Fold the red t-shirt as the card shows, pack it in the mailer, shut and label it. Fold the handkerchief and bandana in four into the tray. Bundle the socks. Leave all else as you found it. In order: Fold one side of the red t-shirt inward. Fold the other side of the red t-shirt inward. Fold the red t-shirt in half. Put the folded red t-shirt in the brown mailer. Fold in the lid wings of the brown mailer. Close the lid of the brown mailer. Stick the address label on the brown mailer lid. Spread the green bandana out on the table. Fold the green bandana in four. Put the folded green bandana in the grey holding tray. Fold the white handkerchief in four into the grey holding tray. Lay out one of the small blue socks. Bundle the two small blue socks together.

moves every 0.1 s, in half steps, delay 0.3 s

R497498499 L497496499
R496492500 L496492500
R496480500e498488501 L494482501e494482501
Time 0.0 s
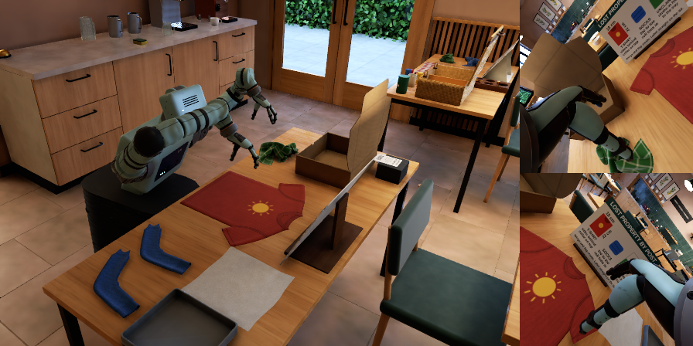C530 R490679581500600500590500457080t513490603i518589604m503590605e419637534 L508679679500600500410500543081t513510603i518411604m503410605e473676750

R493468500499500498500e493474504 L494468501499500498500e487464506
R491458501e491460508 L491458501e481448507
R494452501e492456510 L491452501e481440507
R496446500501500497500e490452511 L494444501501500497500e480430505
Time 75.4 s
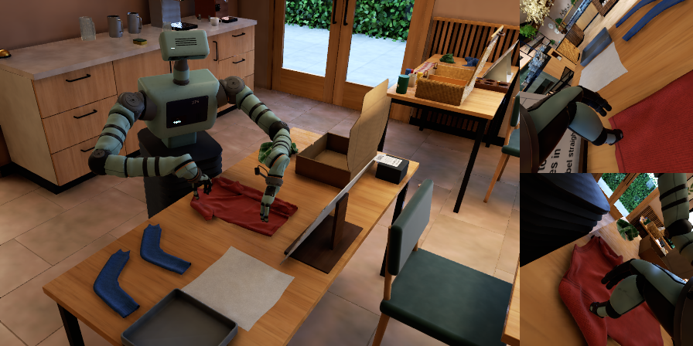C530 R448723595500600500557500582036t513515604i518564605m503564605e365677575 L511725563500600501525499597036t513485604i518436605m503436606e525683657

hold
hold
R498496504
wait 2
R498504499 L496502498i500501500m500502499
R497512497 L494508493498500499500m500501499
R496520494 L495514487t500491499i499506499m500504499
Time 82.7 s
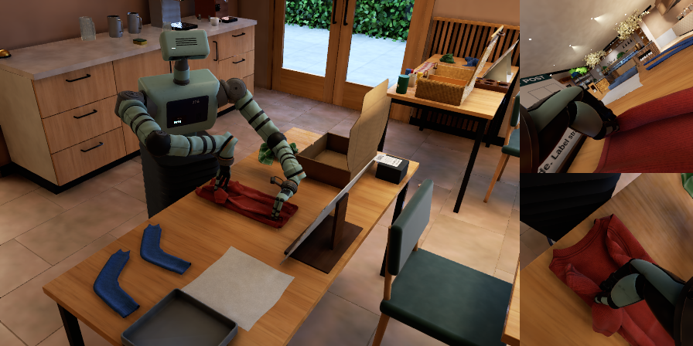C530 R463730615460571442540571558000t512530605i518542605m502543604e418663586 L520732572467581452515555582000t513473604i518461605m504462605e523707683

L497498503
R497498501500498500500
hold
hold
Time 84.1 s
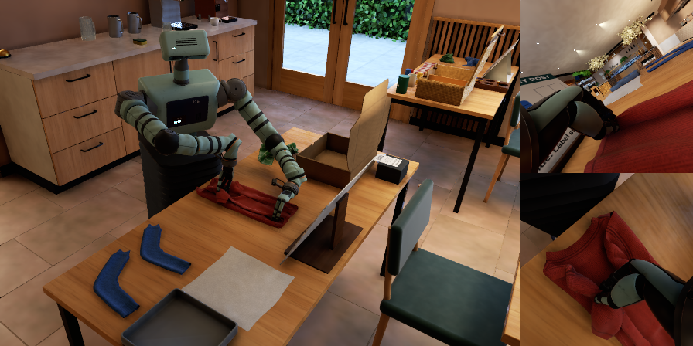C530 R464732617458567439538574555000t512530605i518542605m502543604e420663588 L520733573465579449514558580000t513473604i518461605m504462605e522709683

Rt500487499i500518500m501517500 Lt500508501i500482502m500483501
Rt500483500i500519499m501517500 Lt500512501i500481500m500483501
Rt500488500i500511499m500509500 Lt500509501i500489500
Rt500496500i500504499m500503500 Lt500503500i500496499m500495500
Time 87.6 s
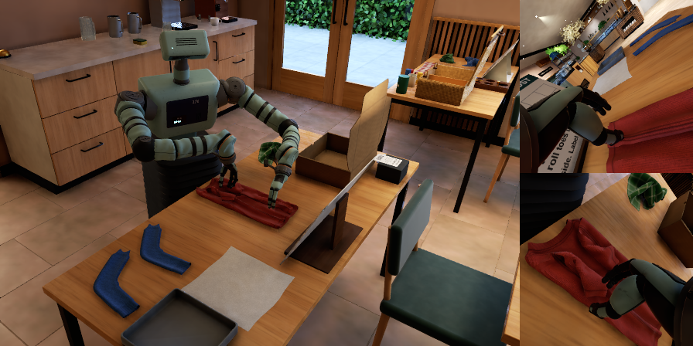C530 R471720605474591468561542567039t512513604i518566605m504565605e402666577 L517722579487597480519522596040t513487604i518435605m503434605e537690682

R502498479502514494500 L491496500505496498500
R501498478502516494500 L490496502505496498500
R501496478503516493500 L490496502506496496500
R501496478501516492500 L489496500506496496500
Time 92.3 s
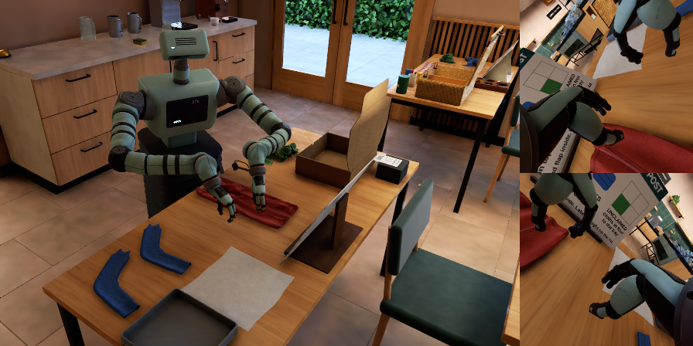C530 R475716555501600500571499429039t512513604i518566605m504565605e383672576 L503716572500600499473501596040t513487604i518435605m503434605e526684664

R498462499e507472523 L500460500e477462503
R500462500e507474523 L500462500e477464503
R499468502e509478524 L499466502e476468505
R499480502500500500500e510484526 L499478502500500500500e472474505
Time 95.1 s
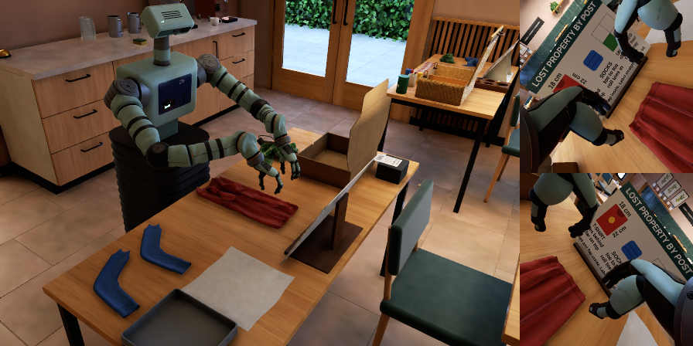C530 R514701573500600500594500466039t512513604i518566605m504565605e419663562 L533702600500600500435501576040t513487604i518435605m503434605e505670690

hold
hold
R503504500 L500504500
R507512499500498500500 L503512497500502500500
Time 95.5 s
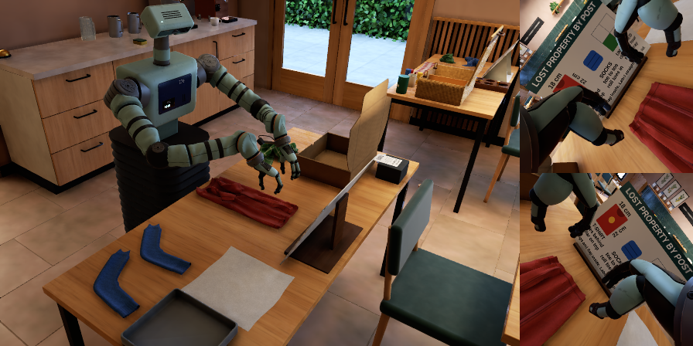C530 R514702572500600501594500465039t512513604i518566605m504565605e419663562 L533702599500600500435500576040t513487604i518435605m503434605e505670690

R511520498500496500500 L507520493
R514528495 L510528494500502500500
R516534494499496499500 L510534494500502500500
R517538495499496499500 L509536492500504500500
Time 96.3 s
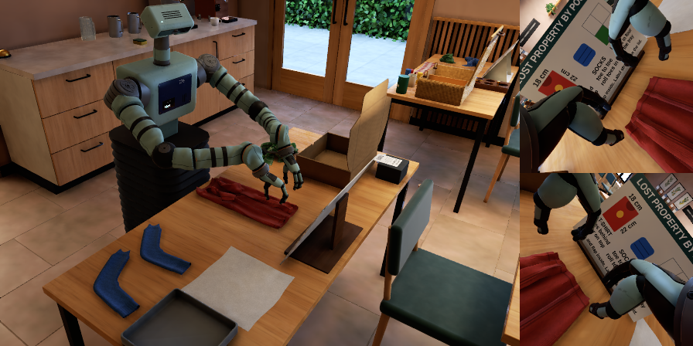C530 R520714570500600501595500470039t512513604i518566605m504565605e424665568 L536714596500600500438500578040t513487604i518435605m503434605e502672686

R506540498499498499500 L504540496
R506540500 L501540499
R503540500 L500540500
R500538500 L499538501
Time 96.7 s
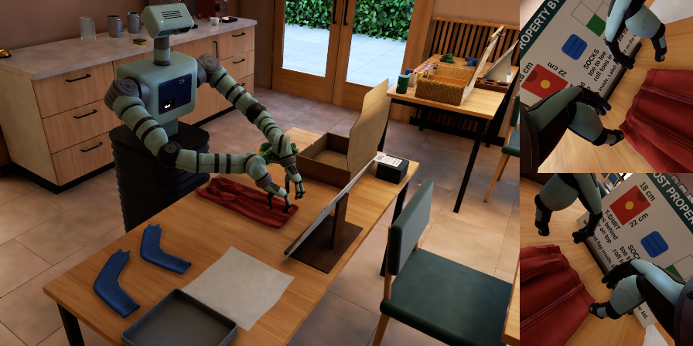C530 R522724569500600500596500471039t512513604i518566605m504565605e427668573 L538724595500600500439500579040t513487604i518435605m503434605e500673683

R499536501500500500500 L499536501
R497532503 L499532501
R497524503 L499524501
R496516501 L497516503
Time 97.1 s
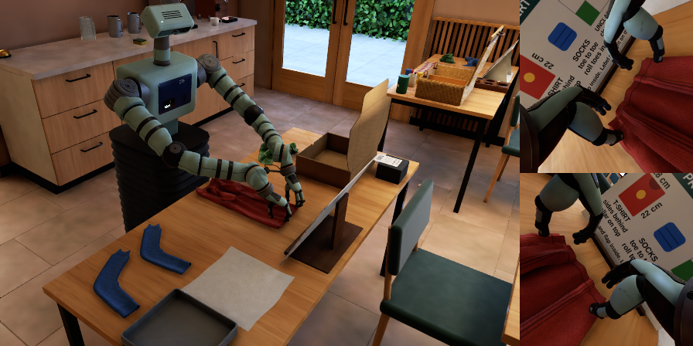C530 R523733569500600500596500471039t512513604i518566605m504565605e429670578 L538733594500600500439500579040t513487604i518435605m503434605e497675680

R496506501 L497506503
L497504503
hold
hold
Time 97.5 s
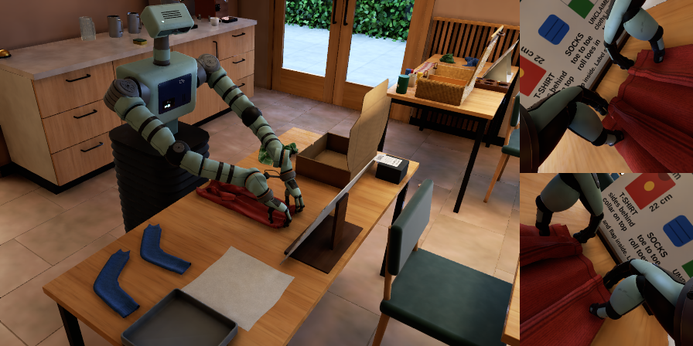C530 R523737569500600500596500471039t512514604i518566605m504565605e431670581 L538737595500600500439500579039t513486604i518435605m503434605e495675679

hold
Rt501505500i500495500m500495500 Lt501495500i500505500m500505500
R496502501 L498502504
Li500505500m500505500
R496502501i500496500m500496500 L498502504t500496500i500505500m500505500
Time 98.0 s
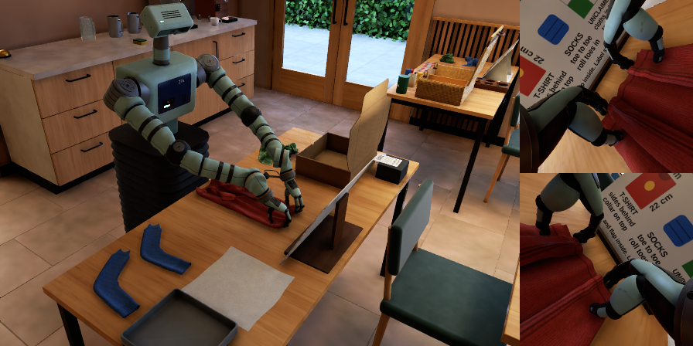C530 R523737569500600500596500471036t512515604i518563605m504563605e431670581 L538737595500600501439499579036t512486604i518437605m503436605e495675678

R496504501t500504500i500496500m500496500 L498502504t500496500i500505500m500505500
R496504501i500496500m500496500 L498502504i500505500m500505500
R496502501i500496500m500496500 L498502504t501496500i500505500m500505500
R494502500t501504500i500496500m500496500 L498502504t501495500i500505500m500505500
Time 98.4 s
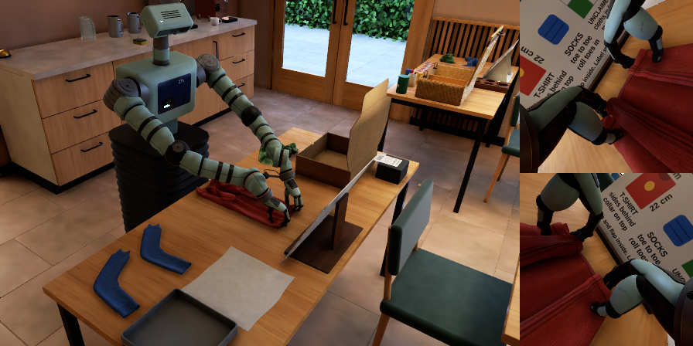C530 R523737570500600500596500471030t512516604i518559605m504559605e430671580 L538737595500600501439500579029t512484604i518442605m503442605e496675679

R494504500t501504500i500496500m500496500 L498504504i500505500m500505500
R494504502t501504500i500495500m500496500 L496504504t500495500i500506500m500505500
R494502502t501504500i500495500m500496500 Lt500494500i500506500m500505500
Rt501504500i500495500m500495500 L498502504i500506500m500505500
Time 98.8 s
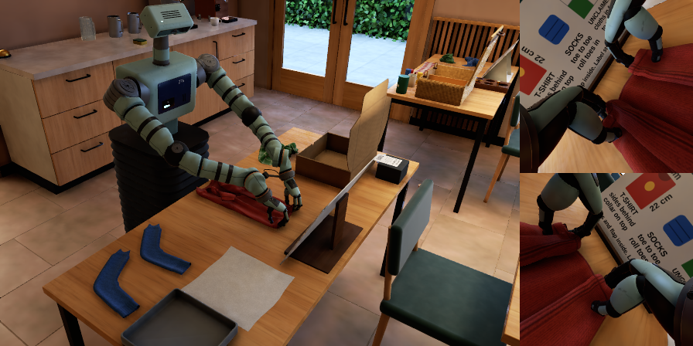C530 R522737570500600500596500471022t512519604i518554605m504553605e430671580 L538737596500600500439500579020t512481604i518449606m503449605e496676680

R496504501t501504500i500495500m500495500 L498504504t501496500i500506500m500505500
Rt501505500i500495500m500495500 L498504504t501499500i500507499m500505500
R496502501t501505500i500495500m500495500 Li500507498m500506500
Rt501505500i500494500m500495500 Li500506498m500506500
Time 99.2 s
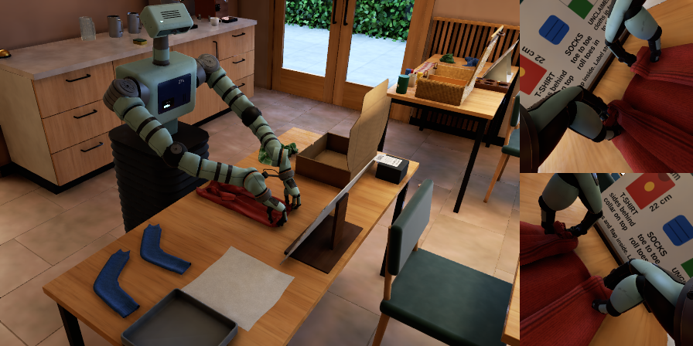C530 R522737570500600500596500471015t512521604i518549605m504549605e429671579 L537737596500600500439500579012t512479605i518454606m503454606e496676681

Rt501506500i500494499m500495500 Lt500498500i500503499
R497502500t501501500i500494498m500495500 Lt501484496i499508497m500504497
Rt501503500i500496499 L497502503t503471489i497517491m501508494
Rt502516495i499491496m500495497 Lt505462482i496523486m501512492
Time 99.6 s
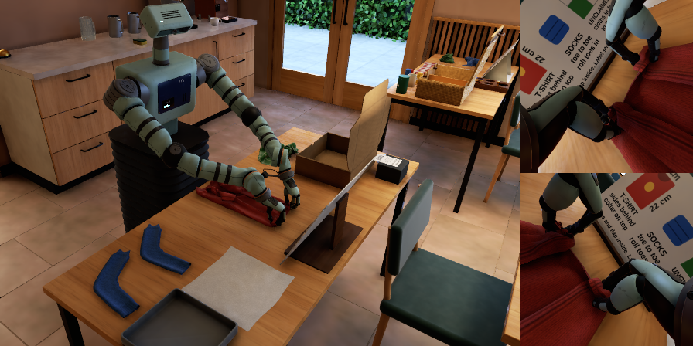C530 R521737570500600500596500471007t512523605i518543606m504543606e428672579 L537737596500600500439500579006t512478605i518460605m503459606e496676681

Rt504529488i497483491m501492494
R497502500t505538481i496478487m501489492
Rt505536482 L500502503t505464482
Lm501512493
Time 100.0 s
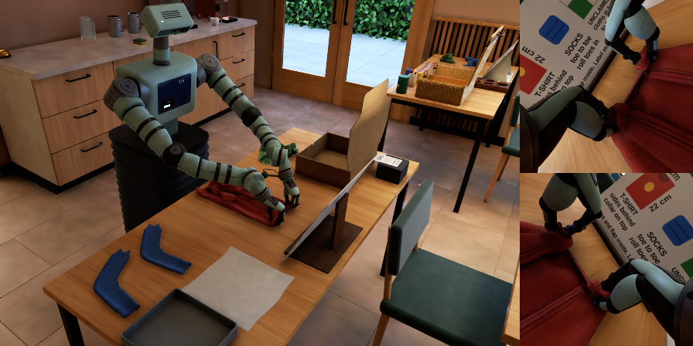C530 R521737570500600500596500471002t512526604i518540605m505541605e428672579 L537737596500600500439500579001t513474604i518461604m504461605e496677681

Ri496477487m500488493
Rt505535482i496477486 Lm501513493
R497496500t505536482i496476486m501487493 L499496501t505464481i496523485
R496488501t505537481 L497488503
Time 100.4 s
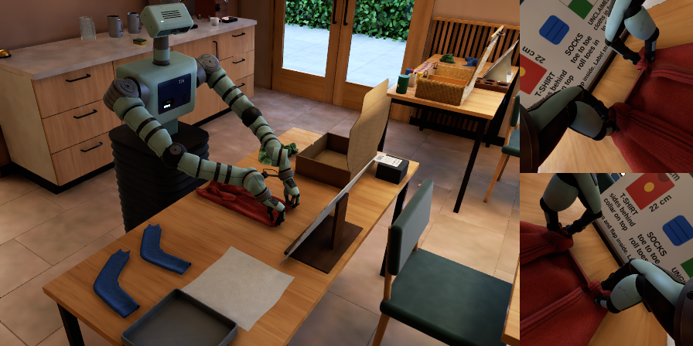C530 R521737570500600500596500471001t512527604i518540605m504541605e428672579 L537737596500600500439500579000t512474604i518461605m503461605e496677681

R494474502m501486493 L496476504t505463481
R491464505i496477486m501486492 L493464504
R487458506 L490458506
R484454509t506538480m502486491 L488456508
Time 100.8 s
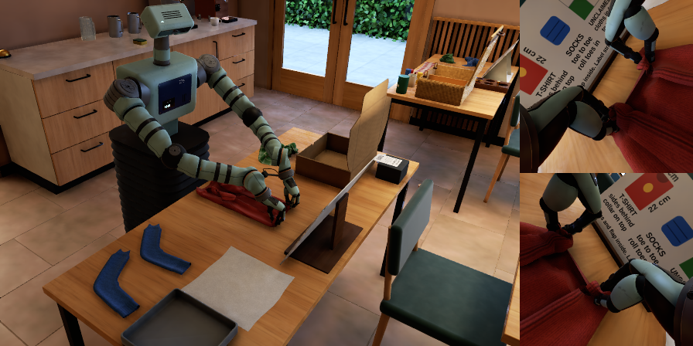C530 R521735570500600500596500471000t512527604i518539604m503540606e427672576 L537735596500600500439500579000t513474604i518461605m503461606e497677683

R485456510499500499500 L487456509499502499500
R484458512497500497500 L484456512497502497500
R479458513496500496500 L481458514496500496500
R478458514496500496500 L479460516496500496500
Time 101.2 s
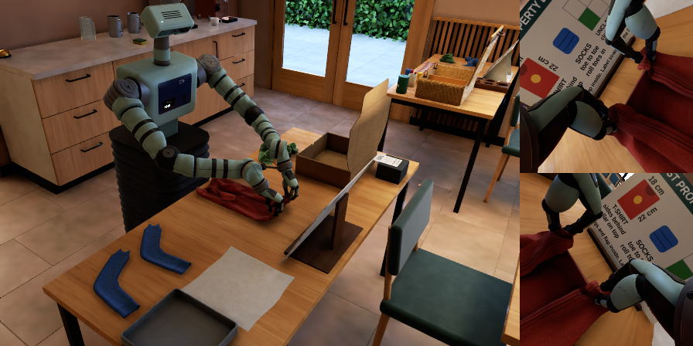C530 R518725572501600499596498471000t512527605i518539604m503540606e423671571 L534725598501600499439501579000t513474604i518460605m503461606e499677687

R476462516498500494500 L476462516496500493500
R476468516496498493500 L476466516496500493500
R481474512495498494500 L479474513496500496500
R485480510497500497500 L485482510497500497500
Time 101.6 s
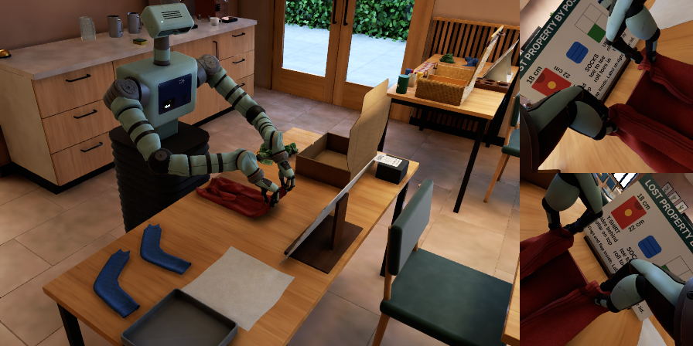C530 R514717575505600497596494471000t512527605i518539604m503540606e417672567 L531717600506600496439506579000t513473604i518460605m503461606e500679694

R491490508499500499500 L493488507
R497496503 L497494503499500499500
hold
hold
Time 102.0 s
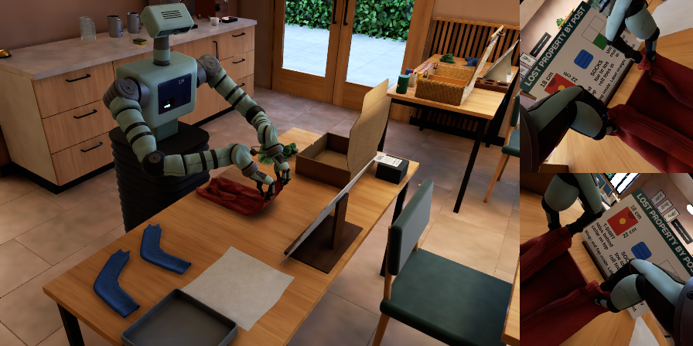C530 R512713577509599494596490472000t512527605i518539604m503540606e414673565 L528713602508599494440510579000t513473604i518460605m503461606e500680697

hold
R491490508 L491490505
R481480514499500499500e492496491 L484480512
R472474520 L475474517500500497500
R465470523499500496500 L468470521499500496500e502502517
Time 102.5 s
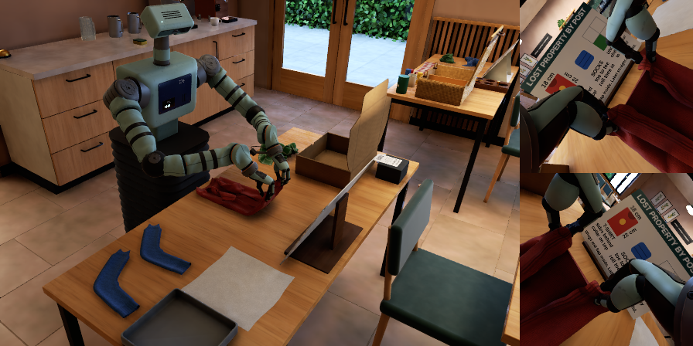C530 R511713577509599494596490472000t512527605i518539604m503540606e413673565 L527713603509599494440510579000t513473604i518460605m503461606e500681697

R459466529499500496500 L463468525497500497500
R456468531497502497500 L460468527497500497500
R456472531497502497500 L459470529499500496500
R456476531497500497500 L459476529
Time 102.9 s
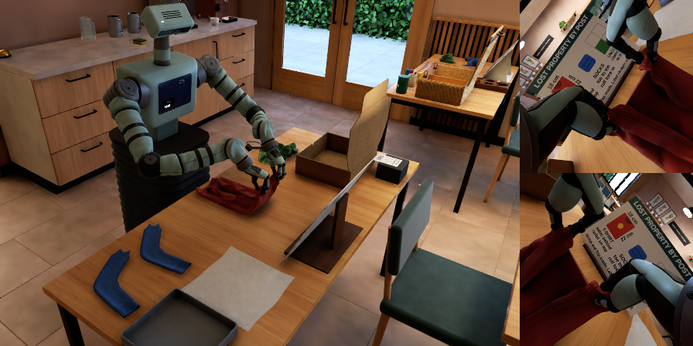C530 R505708581511599493595487472000t512527605i518539604m503540606e408674562 L522708606511599493440512579000t513473604i518460605m503461606e500682702

R456480531497500497500 L457480527499500499500
R454484530497500497500 L456484529497500497500
R454486533 L457486530499500496500
R454490533499500499500e482510500 L457490530499500496500
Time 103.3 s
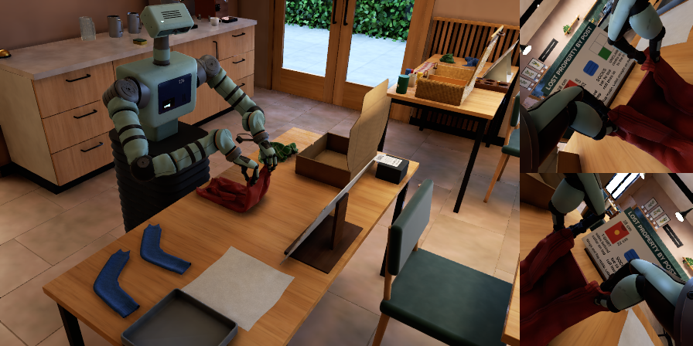C530 R494702589514598490595483472000t512527605i518539604m503540606e403677561 L512702613513599491440516579000t513473604i518460605m503461606e497685706

R456494531497500497500e480512502 L456494529
R456498531497500497500e478518506 L454498530497500497500
R453504531497500497500e477522510 L453504531499500496500
R451508533497500497500e475524511 L454510533499500496500
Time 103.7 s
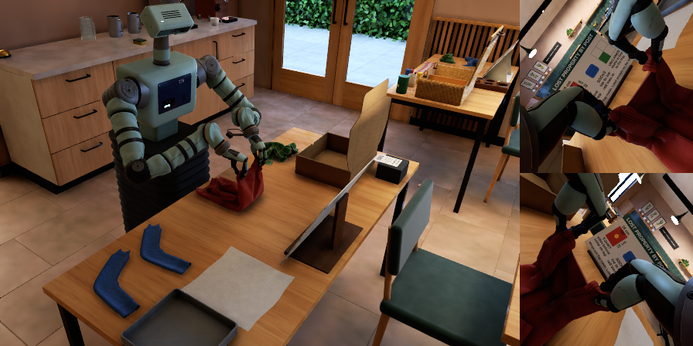C530 R485700595517598489594481472000t512527605i518539604m503540606e398680562 L503700619516598489441519578000t513473604i518460605m503461606e494689711

R453514534497500497500e472526514 L453516531
R453520534497500497500e471526515 L451520533499500499500
R454524533497500497500e468524515 L451522533497500497500e478514533
R456526531e468522515 L456526531499500496500
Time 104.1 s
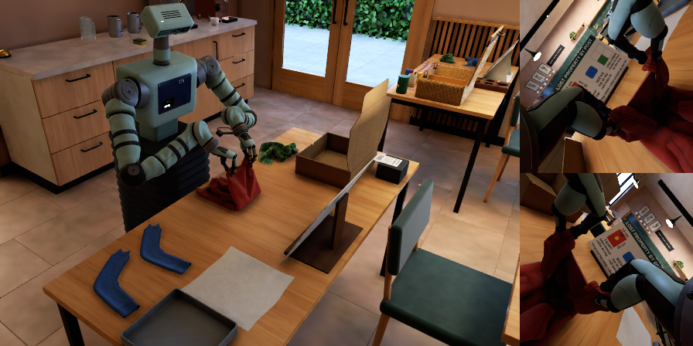C530 R475702602520597487594478473000t512527605i518539604m503540606e392685564 L493702626519597487441522578000t513473604i518460605m503461606e488694716

R459528529497500497500e468518515 L459528529497500497500
R462528526497500497500e468516512 L460528527497500497500
R463532525497500497500e470514511 L463530525499500496500
R465536523497500497500e471512510 L466534522499500496500
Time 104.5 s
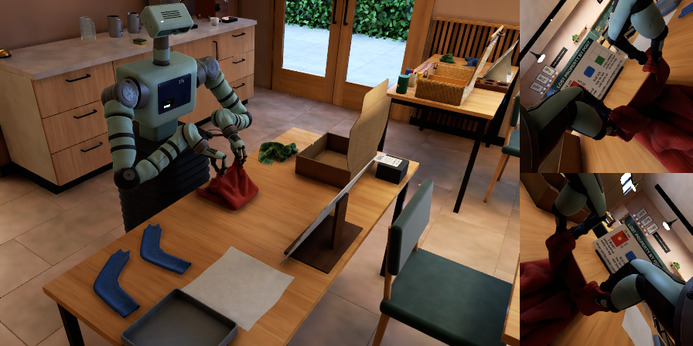C530 R465707609522597486593475473000t512527605i518539604m503540606e385690568 L483707633522597486442525577000t513473604i518460605m503461606e483697724

R468540521497500497500e473510508 L469540522497500497500
R470542521497500497500e474508507 L470544521497500497500
R473542518496500496500 L472544520497500497500
R476540516 L476540516497502497500
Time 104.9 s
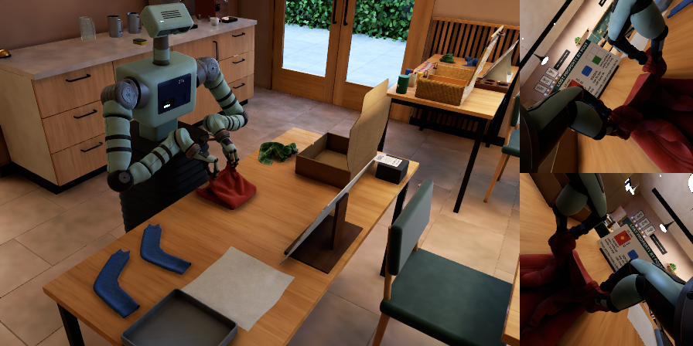C530 R458715614525596483592472474000t512527605i518539604m503540606e378693570 L476715638525596484442528577000t513473604i518460605m503461606e478698731

R484532512500500497500 L484530512497502497500
R488522508500500497500 L490522509
R493510504
L496502501
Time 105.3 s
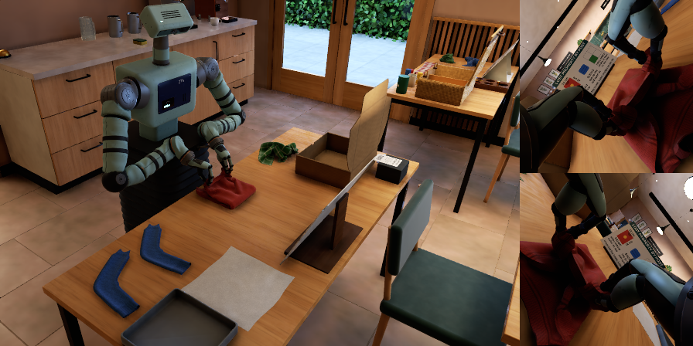C530 R452725618527594481591469474000t512527604i518539604m503540606e373695572 L470725641527595482444531577000t513473604i518460605m503461606e476698736

R499498501 L497498500
hold
hold
hold
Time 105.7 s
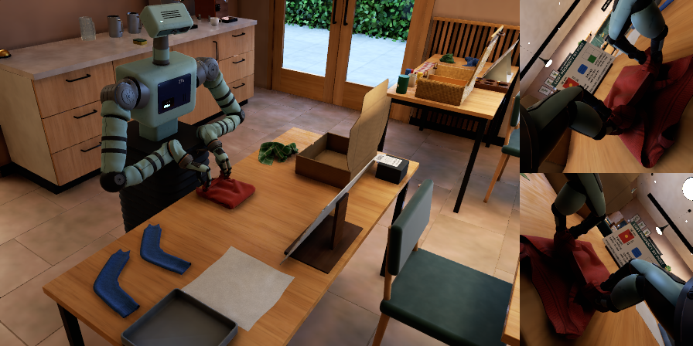C530 R451727618528594482591468474000t512527604i518539604m503540606e373695573 L469727642527594481444531576000t513473604i518460605m503461606e475698736

R500498500
hold
R500498500
hold
R499496501499500499500
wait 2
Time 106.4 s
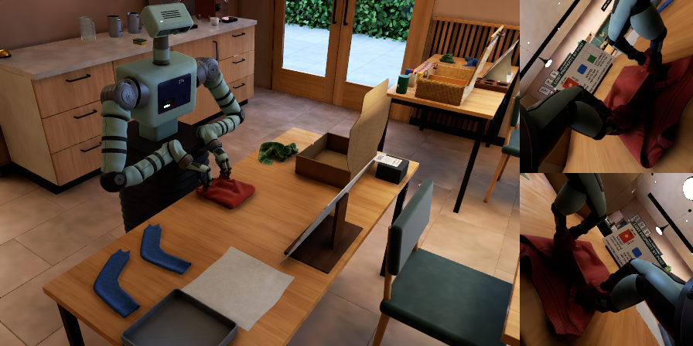C530 R452727618528594482591468474000t512527604i518539604m503540606e373695573 L469727642527594481444531576000t513473604i518460605m503461606e475698736

R500498500
hold
hold
R499498501 L499500501
R499500501
